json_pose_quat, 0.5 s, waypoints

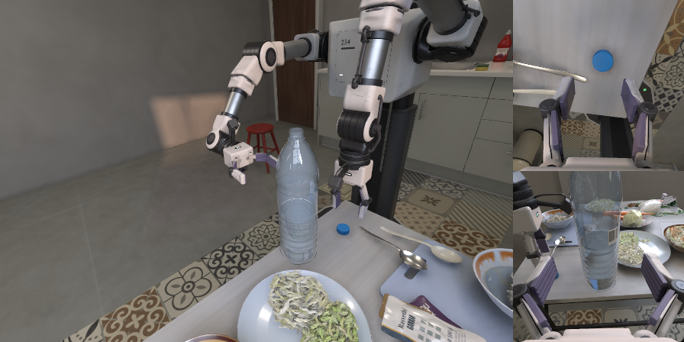R 670 79 184, 3 99 -11, 100 -4 -1, 96. L 521 235 78, 0 0 -100, 13 -99 0, 57. Camera 991 507 469, -51 -72 -46, -78 62 -9
{"right": {"position": [0.670, 0.079, 0.184], "rotation": [0.465, -0.537, -0.515, -0.479], "gripper": 0.096}, "left": {"position": [0.521, 0.235, 0.078], "rotation": [0.000, 0.998, 0.067, 0.000], "gripper": 0.057}}

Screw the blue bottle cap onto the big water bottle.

{"right": {"position": [0.670, 0.079, 0.185], "rotation": [0.466, -0.537, -0.515, -0.479]}, "left": {"position": [0.529, 0.229, 0.018]}}
